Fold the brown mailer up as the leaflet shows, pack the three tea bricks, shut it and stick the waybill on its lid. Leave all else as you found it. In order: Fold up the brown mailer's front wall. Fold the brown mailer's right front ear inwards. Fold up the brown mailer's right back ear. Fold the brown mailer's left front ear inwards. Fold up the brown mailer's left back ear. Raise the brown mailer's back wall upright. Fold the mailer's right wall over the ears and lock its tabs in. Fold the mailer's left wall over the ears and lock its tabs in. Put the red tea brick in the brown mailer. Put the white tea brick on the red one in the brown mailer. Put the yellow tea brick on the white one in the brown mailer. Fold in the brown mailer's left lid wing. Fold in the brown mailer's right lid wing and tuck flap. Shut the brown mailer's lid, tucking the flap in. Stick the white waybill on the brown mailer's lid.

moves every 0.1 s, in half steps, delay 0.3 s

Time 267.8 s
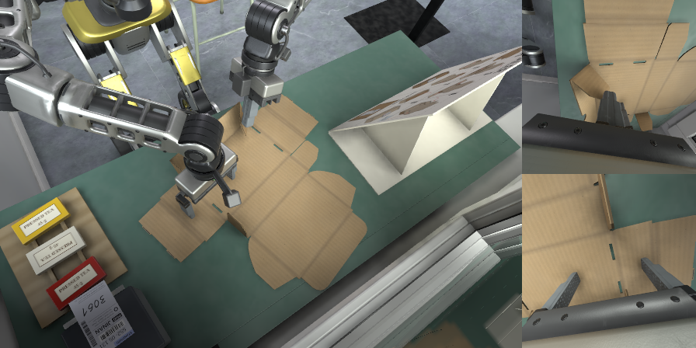C564 R486666314504600496436500423110e414602331 L505651351494594467562478425000e540600435

L604504511507480478500
L603514509507482478500e503498509
L596534505504488482500e505504507
L581556500501494485500
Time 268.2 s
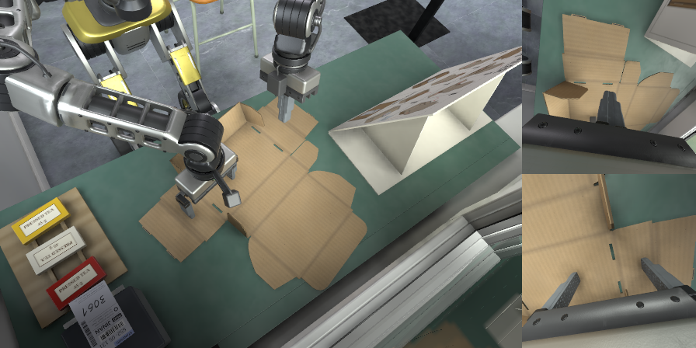C564 R486666314504600496436500423110e414602331 L526647353510596476571476434000e540596435

L556576497500498487500
L531582493501500491500
L512562491
L501536491
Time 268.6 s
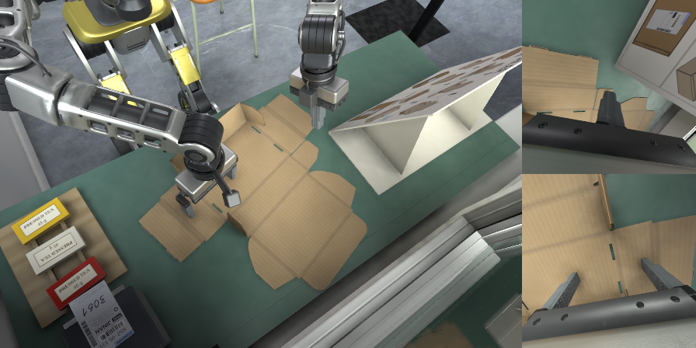C564 R486666314504600496436500423110e414602331 L545655354524595479572468439000e541597437

L497518491
L495510491
L491508488
L488510485
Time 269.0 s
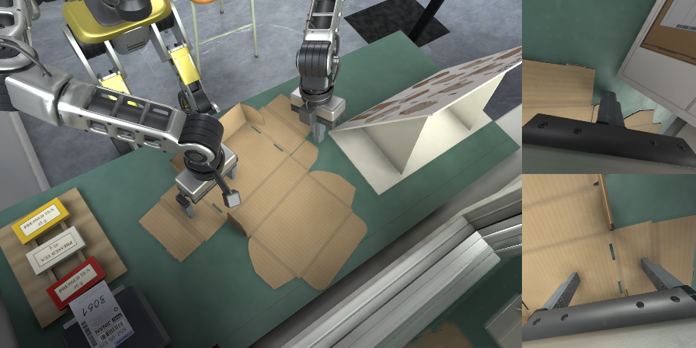C564 R486666314504600496436500423110e414602331 L547666353527594479572466439000e541603435

L488510483
L488510483
L489508487
L489506487
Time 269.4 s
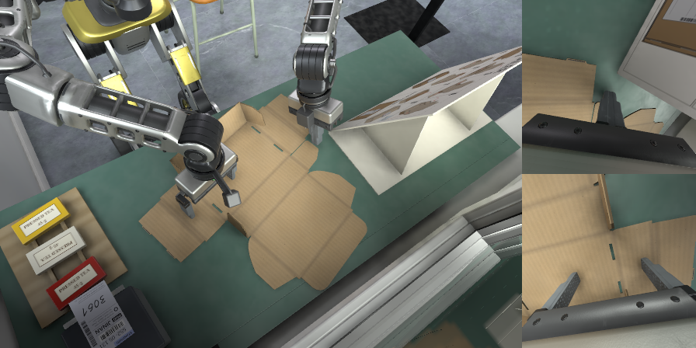C564 R486666314504600496436500423110e414602331 L546666352528594480571466439000e541604433

L490502489
L490496489
L488486490e497488497
L487478488e496482499
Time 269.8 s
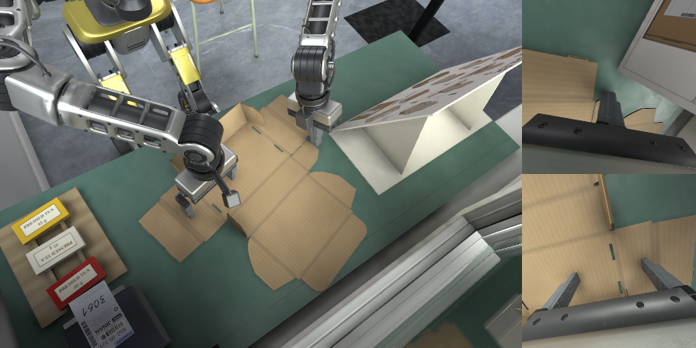C564 R486666314504600496436500423110e414602331 L546666351529594481572466439000e540604432

L484476485
L483480483
L491486488
L501492497
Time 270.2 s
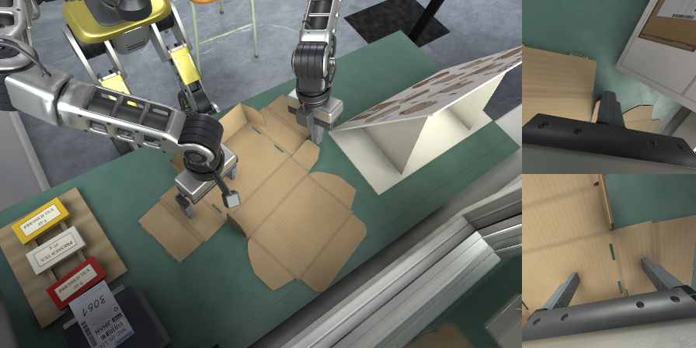C564 R486666314504600496436500424110e414602331 L545663351528594481572466439000e540602432

L516500515
L530510530
L523522523
L509532507
